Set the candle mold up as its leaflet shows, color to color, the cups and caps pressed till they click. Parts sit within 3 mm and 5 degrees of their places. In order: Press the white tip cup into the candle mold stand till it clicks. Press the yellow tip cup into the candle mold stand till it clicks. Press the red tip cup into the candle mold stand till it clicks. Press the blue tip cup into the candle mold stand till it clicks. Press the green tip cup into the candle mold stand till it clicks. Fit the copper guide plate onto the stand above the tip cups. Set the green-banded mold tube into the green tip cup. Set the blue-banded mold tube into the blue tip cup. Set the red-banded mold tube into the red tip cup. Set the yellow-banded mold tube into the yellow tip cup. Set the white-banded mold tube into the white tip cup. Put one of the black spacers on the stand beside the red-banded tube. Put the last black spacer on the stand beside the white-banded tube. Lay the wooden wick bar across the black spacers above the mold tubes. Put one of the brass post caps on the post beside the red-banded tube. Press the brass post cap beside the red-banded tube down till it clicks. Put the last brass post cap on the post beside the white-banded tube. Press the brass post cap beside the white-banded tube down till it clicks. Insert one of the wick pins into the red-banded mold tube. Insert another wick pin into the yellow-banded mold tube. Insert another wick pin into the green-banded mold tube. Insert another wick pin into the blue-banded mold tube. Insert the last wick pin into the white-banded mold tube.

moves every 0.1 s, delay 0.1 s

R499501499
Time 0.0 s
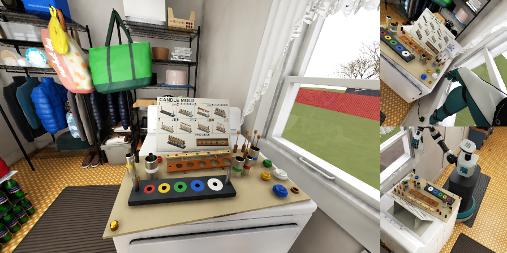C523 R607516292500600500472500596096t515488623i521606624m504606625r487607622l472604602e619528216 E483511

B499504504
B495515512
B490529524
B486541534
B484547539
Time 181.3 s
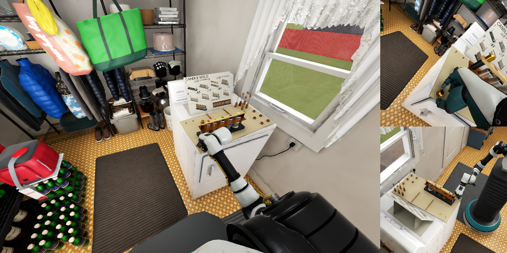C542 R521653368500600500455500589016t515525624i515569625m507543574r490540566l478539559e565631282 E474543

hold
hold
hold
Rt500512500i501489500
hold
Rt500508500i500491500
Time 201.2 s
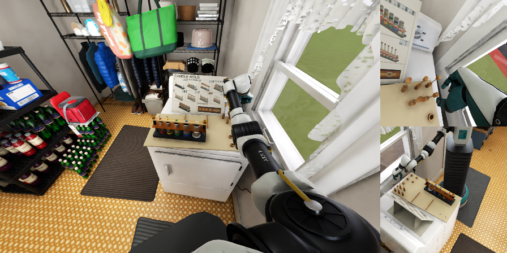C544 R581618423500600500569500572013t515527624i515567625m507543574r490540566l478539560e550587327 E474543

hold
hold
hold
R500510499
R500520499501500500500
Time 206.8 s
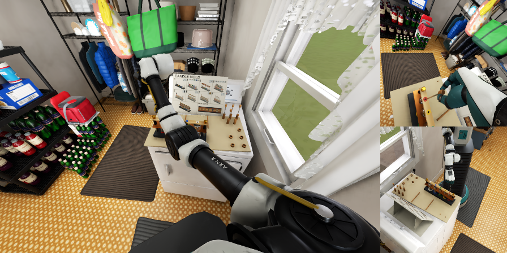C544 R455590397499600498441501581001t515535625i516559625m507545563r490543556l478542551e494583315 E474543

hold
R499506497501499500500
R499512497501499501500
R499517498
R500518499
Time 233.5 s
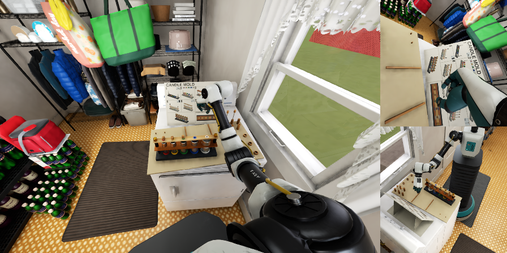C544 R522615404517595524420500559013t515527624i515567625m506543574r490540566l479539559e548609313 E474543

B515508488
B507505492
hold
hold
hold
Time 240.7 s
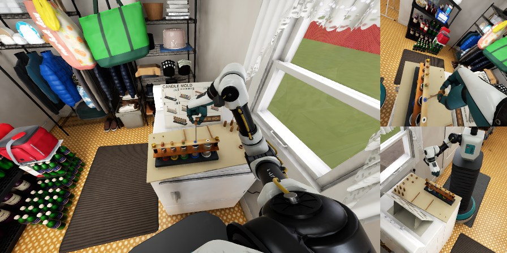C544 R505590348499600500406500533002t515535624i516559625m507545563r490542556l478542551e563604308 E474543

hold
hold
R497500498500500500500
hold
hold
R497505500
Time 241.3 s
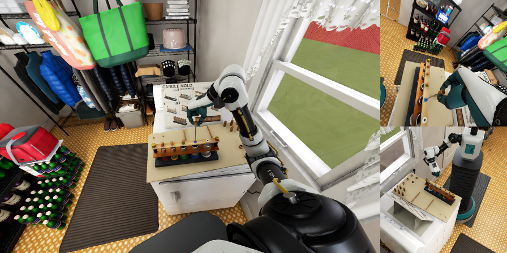C544 R505590348499600500405499532002t516535624i516559625m507545563r490543556l478542551e563605307 E474543

R497509502
R497511501
R497510499
R498507498501500499500
hold
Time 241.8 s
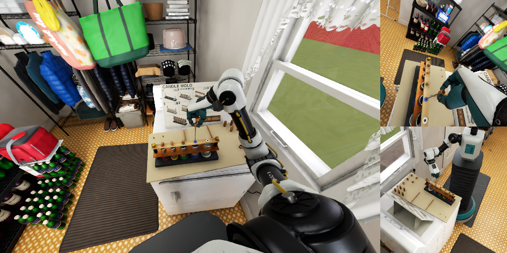C544 R505594349499600499405499532002t516535624i516559625m507545563r490543556l478542551e564607305 E474543

hold
hold
hold
hold
R495501499
hold
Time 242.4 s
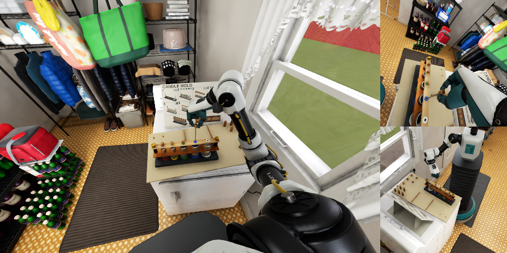C544 R505594349500600500405499532002t516535624i516559625m507545563r490543556l478542551e563607305 E474543

hold
R497500498
hold
hold
R498510498
R498520498
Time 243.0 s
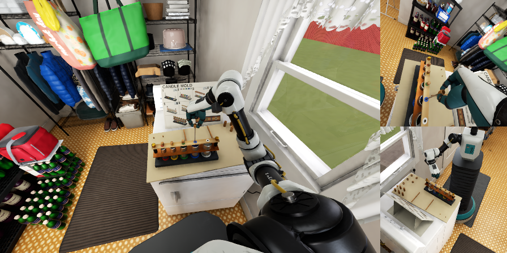C544 R505595349499600500405499532002t516535624i516559625m507545563r490543556l478542551e562608305 E474543

R498531498
R498536498500500500500
R498538498
R498535498
R498528498500499500500
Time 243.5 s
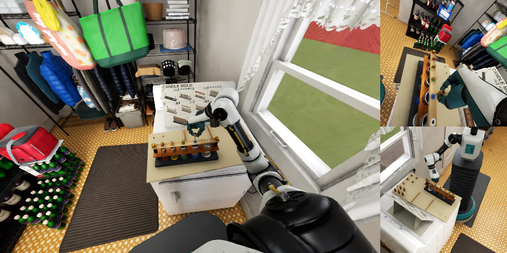C544 R505611349499600500405499533002t516535624i516559625m507545563r490543556l478542551e565615296 E474543

R498521498t502512496
R498516498500500500500
R497513498
R497508498
hold
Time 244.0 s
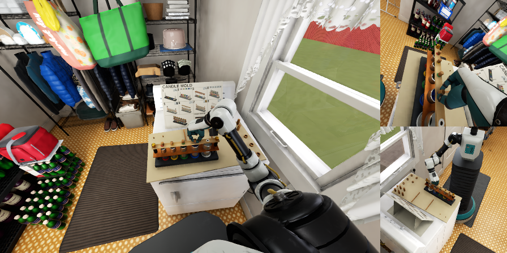C544 R505620349499600500405499532002t516536624i516559625m507545563r490543556l478542551e565619290 E474543

hold
Rt501507498i500492498
Rt500501500i500499500
R498501499t500498500i500502500
Rt500496500i500504500
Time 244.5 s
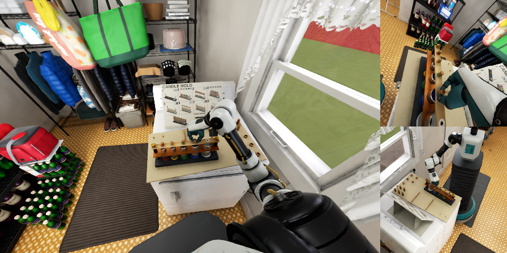C544 R505620349499600500405499532003t516535625i516560626m507545563r490543556l478542551e565620290 E474543

Rt500492500i500507500m500500502r500499501l500499501
Rr500500503l501497503
Rt499495500i499503500m500499505r500499504l500499504
Rm500498508r500497504l501498504
Rm500498506r500498506l501499505
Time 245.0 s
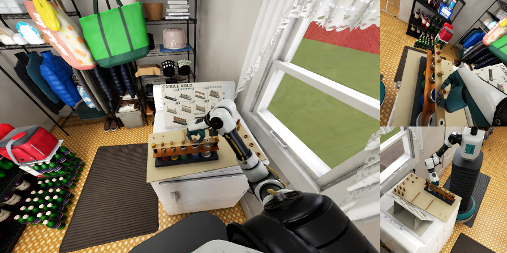C544 R505620349499600500405499532014t515527625i515567626m507545566r490542559l478540554e565619290 E474543

Rm500500503l500500503
Rm500500502l500500503
R497500498r500500502
R498495498m499500502
R498483499500500500500m499500502l501500501
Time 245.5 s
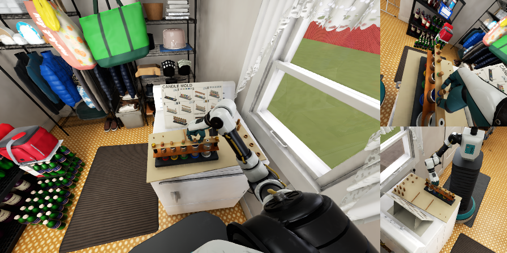C544 R505620349499600499405499532013t515527624i515567626m507543572r490540565l478539559e565619290 E474543

R504476505500503500500
R517479517500510500500
R529487529500516500500
R535494534500519500500
R535498534500519499500
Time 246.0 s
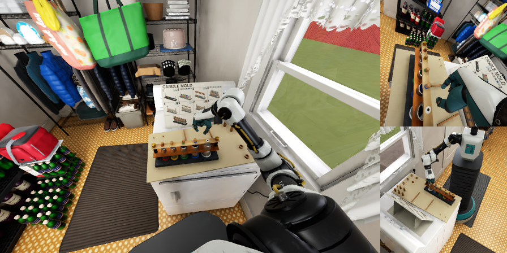C544 R516611360499600499413499550013t515527624i515567626m506543574r490540566l479539559e579606295 E474543

R535500534500519499500
R534501534501519499500
R534501534501519500500
R535501533501519500500
R535501533500519499500
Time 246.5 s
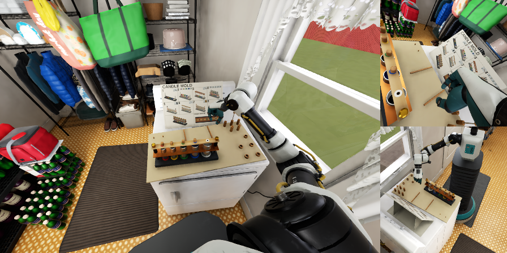C544 R534611378499600500435499576013t515527624i515567626m506543574r490540566l479539559e587597296 E474543

R536501533500519499500
R535501533500519499500
R535501532501519499500
R535501532501519499500
R535501532501519499500
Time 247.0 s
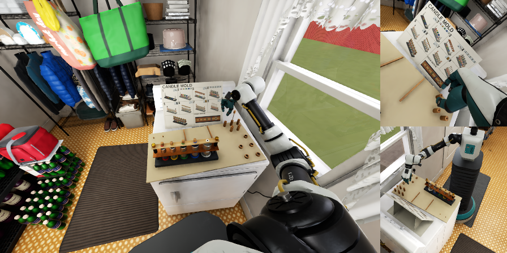C544 R551611395500600500461500592013t515527624i515567626m506543574r490540566l479539559e582597301 E474543

R534503532500519499500
R533505531500519499500
R530508527500517499500
R524512521501514499500
R513515511501508499500
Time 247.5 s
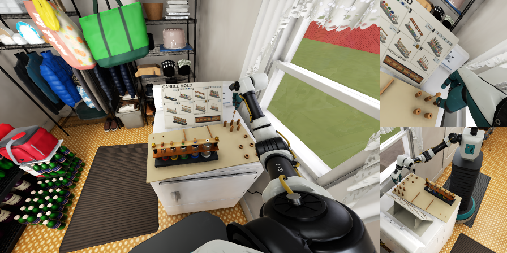C544 R569613412500600499493501600013t515527624i515567626m506543574r490540566l479539559e570595310 E474543

R504514502
R500508497
hold
hold
hold
hold
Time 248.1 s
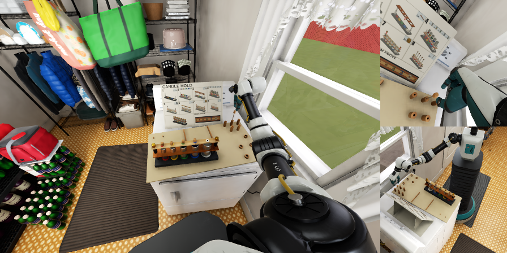C544 R571618415501600500497500600013t515527624i515567626m506543574r490540566l479539559e567596312 E474543

hold
R500499496500501500500
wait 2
R500509496
R500518496
R500521496
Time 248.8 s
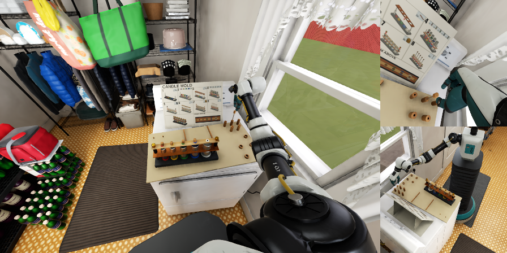C544 R572619415501600500498500600013t515527624i515567626m506543574r490540566l479539559e567596311 E474543

R500516496501500501500
R500509496
hold
hold
hold
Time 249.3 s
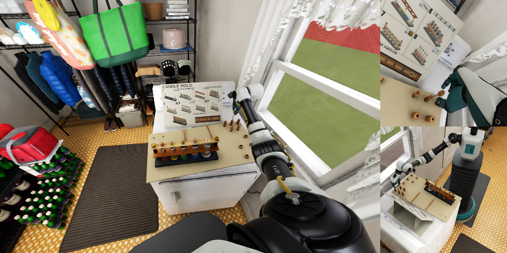C544 R572626415500600500498500600013t515527624i515567626m506543574r490540566l479539559e567598310 E474543

hold
hold
hold
R501498496
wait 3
Rt500505500i500494500
hold
Rt500505500i501493500
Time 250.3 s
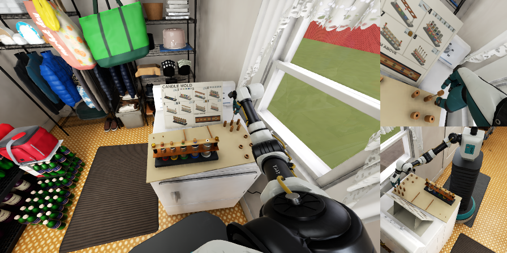C544 R572626415500600500498500600010t515529625i515564626m506543574r490540566l479539559e568598310 E474543

Rt500505500i501493500
Rt500504500i501493500
Rt500502500
Rt501505498i501494497
R500500496t501510497i502490496m501500497r500500498l500500498
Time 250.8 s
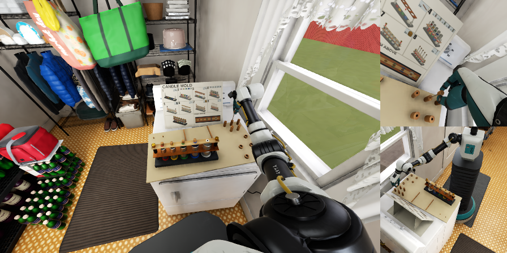C544 R572626415500600500498500600003t515532625i516558627m506543574r490540566l479539559e568598310 E474543

Rt501515495i502487495r500500497
Rt501514496i502488496m500500497l501500497
R500491496i502487495m500500497r500500497
R500477496m500500497r500500497l501501498
R500460496m500500497l500500498
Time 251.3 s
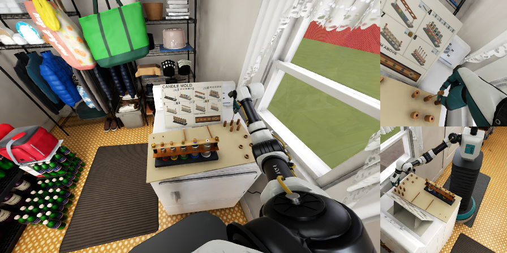C544 R572622414500600500498500600002t515533624i517557626m506543569r490540562l479540556e568597310 E474543

R499450495m500500497r500500497l500500498
R495443493
R490444489t502513496m500500497r500501497l500501498
R486447486500501501500
R482453484
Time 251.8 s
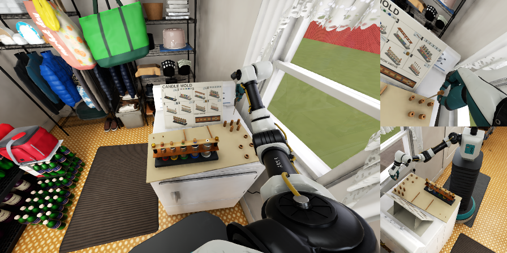C544 R569598412500600501498499600002t515533624i517557626m506543565r490540558l479540553e567590315 E474543

R483463484m500501498r499501498l500501498
R486475487500500501500
R491486491
R496494494t502514496m500501499r500502499
hold
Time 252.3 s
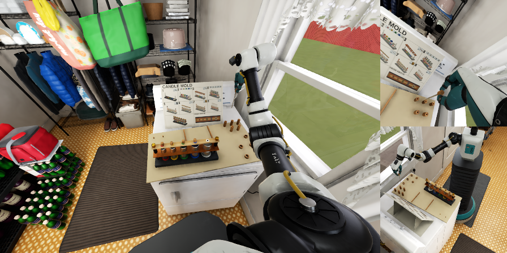C544 R563583408498600501498499600002t515533624i517557626m506544563r490541556l478541551e563586319 E474543

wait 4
R499501497
hold
hold
R499500496
hold
hold
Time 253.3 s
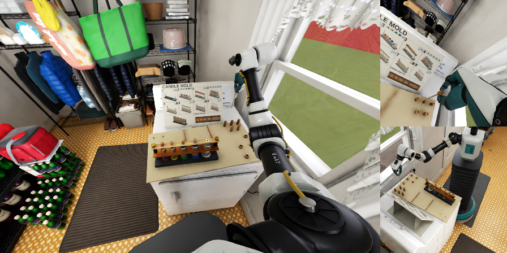C544 R562584407498600500498500600002t515534624i517557626m506545563r490543556l478541551e563586318 E474543

Rt503513496 B499502500
B496508500
B490517500
B485527500
B479535500
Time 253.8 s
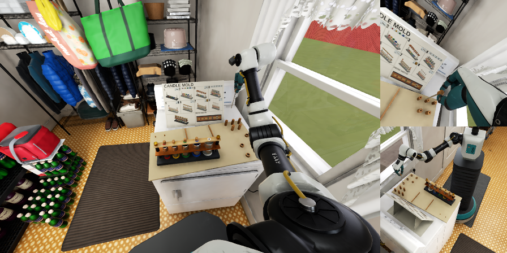C544 R562584407498600500498500600003t516533624i517557626m506545563r490543556l478541551e564586320 E474543

R502502498500501500500 B476542500
B475546502
B475549502
R499503505 B474550502
B474551502
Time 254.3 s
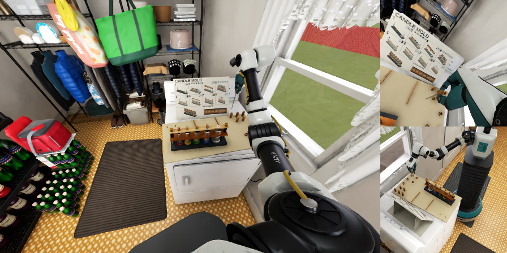C543 R565584411498600500499500600003t516533624i517557626m506545563r490543556l478541551e566586326 E474543

B473552502
B474549501
B476545500
B480539500
B483530500
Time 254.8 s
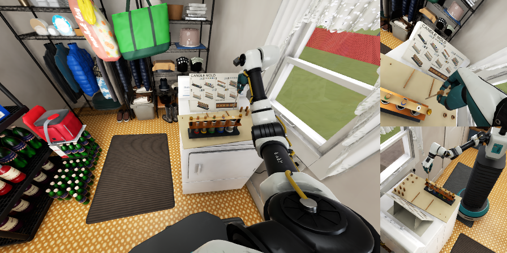C543 R572581411500600501499499600003t516533624i517557626m506545563r490543556l478541551e582584325 E474543

B486522501
B491513501
hold
hold
hold
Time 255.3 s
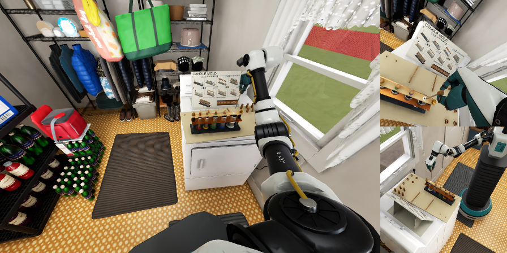C543 R573583412498600500499500600003t516533624i517557626m506545563r490543556l478541551e578583323 E474543

R504503498
hold
hold
hold
R502504499
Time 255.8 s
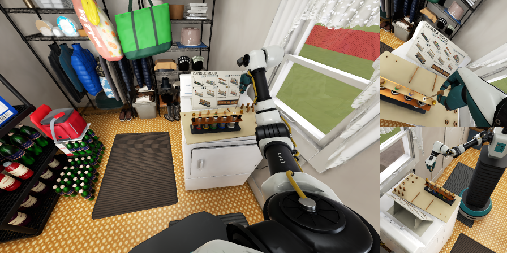C544 R573583410498600500499500600003t516533624i517557626m506545563r490543556l478541551e579584321 E474543

hold
hold
R503503498
R505509500t502514496i501488496
R507516503500499501500
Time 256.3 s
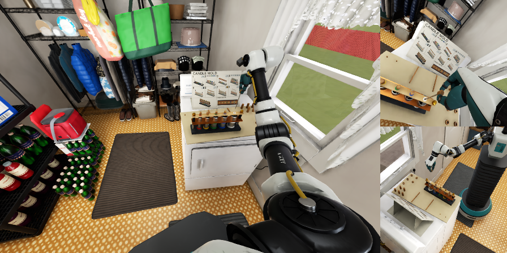C544 R573583410498600500499500600003t516533624i517557626m506545563r490543556l478541551e579584321 E474543

R507520503
R505517501
R503512499
hold
hold
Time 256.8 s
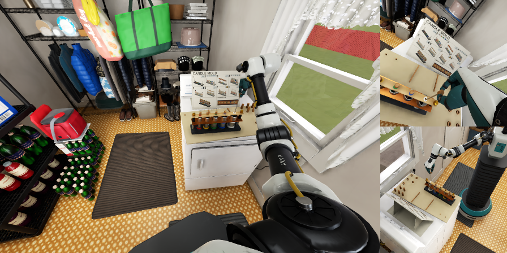C544 R574589412498600500498500600002t516534624i516558626m507545563r490543556l478541551e580586319 E474543

hold
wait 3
R505504499
R506504499
R505504499
Rt500512496i502486495
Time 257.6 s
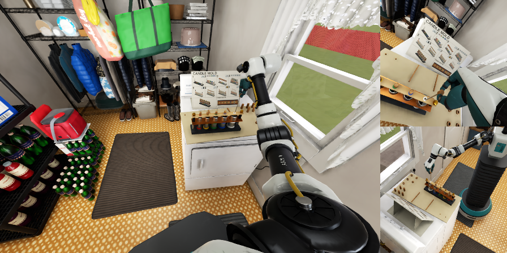C544 R575590412498600500498500600002t516534624i516558626m507545563r490543556l478541551e581586319 E474543

hold
R503503499
hold
R502506499
R501510500502500501500
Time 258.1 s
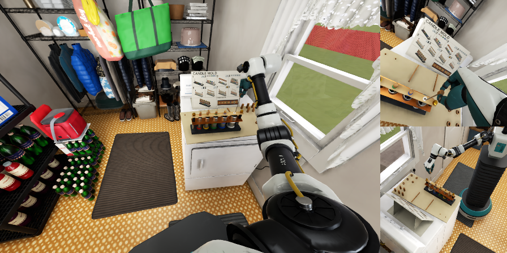C544 R575590412498600500498500600002t516534624i516558626m507545563r490543556l478541551e581586319 E474543

R501513501
R503513500
R503511499
hold
R502503498501501500500
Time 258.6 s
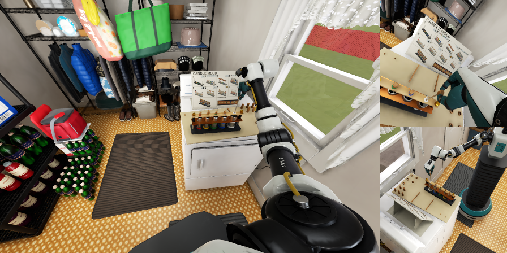C544 R575594413497600502498498600002t516534624i516558626m507545563r490543556l478541551e582588318 E474543

hold
R503503498500500500500
R504503499
hold
hold
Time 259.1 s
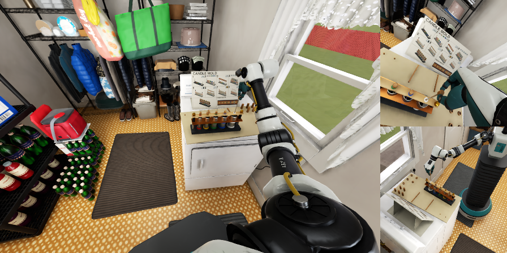C544 R575594413497600502499498600002t516534624i516558626m507545563r490543556l478541551e582588317 E474543

R502512498
R502522498
R503533499
R503538499
R502540499
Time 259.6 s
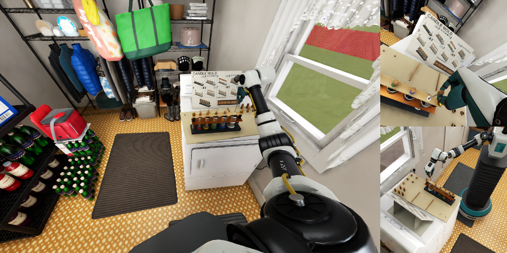C544 R575605413497600502499498600002t516534624i516558626m507545563r490543556l478541551e584593314 E474543

R502537498
R502530498
R502524499
R502518499
R502514499
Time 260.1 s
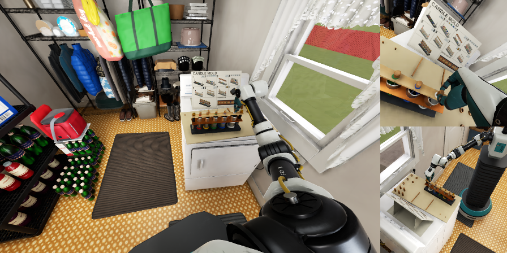C544 R574618413497600502499498600002t515534624i516558626m507545563r490543556l478541551e584598311 E474543

R503509498
R503505499
hold
hold
R502503499t500509497i502489496
Rt500503499i501496499
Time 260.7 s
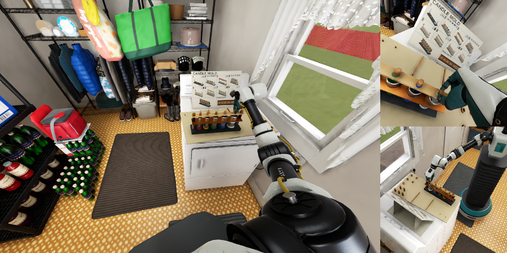C544 R574620413497600502499498600002t515534624i516558626m507545563r490543556l478541551e584598311 E474543

R502502499t500499500i500501500
R502499498t500497500i499504500
R501488497t500495500i499505500
R498476494501498500500t500483500i499518499m500499505r500498504l500500503
R485471484500495500500t500486500m500499504l500499503
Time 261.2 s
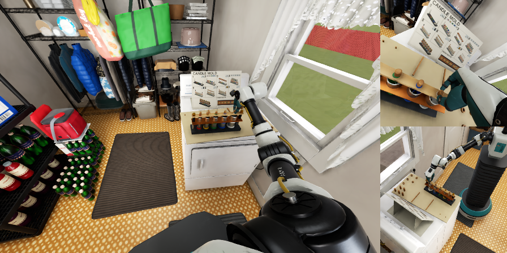C544 R574616413497600502499498600009t515529624i515562626m507545563r490543556l478541551e585597311 E474543

R471475473499493499500i500512500m500499507r500498507l501498506
R463480466499492499500i500503500m500500506l500499504
R462484465499491499500m500500506r500500504l500500503
R465488467499491499500m500500504r500500502l500500502
R468490470499492499500r500500502
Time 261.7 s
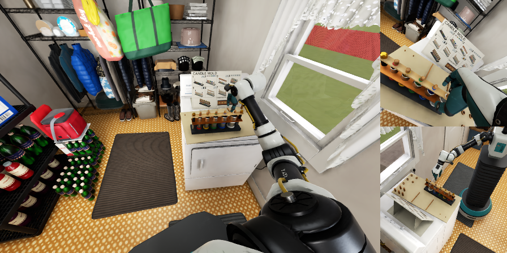C544 R558604401499600501487498599028t515517624i515576625m507544572r490541563l478540557e588598308 E474543

R477493477499494500500t500501500r500500502
R486495484500496500500l501500501
R496499491
hold
Rm500500501l500499501
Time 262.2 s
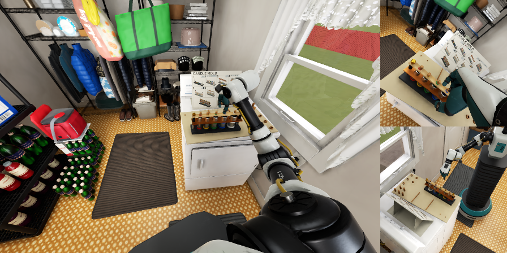C544 R545600390501600501477500597028t515517624i515576625m507544574r490541566l479540559e585602308 E474543

hold
hold
hold
hold
R505502499
hold
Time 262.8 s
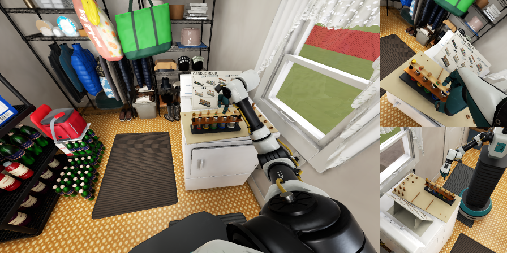C544 R545600390500600500477500597028t515517624i515576625m507544574r490541566l479539560e584602308 E474543

R505502499
hold
hold
hold
hold
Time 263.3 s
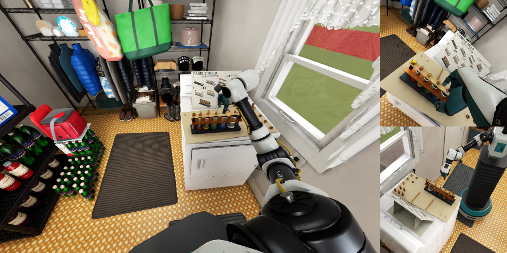C544 R545600390500600500477500597028t515517624i515576625m507544574r490541566l479539560e584602308 E474543

hold
hold
hold
hold
hold
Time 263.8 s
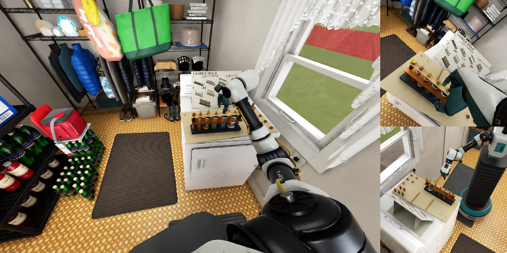C544 R545600390500600500477500597028t515517624i515576625m507544574r490541566l479539560e584602308 E474543

done
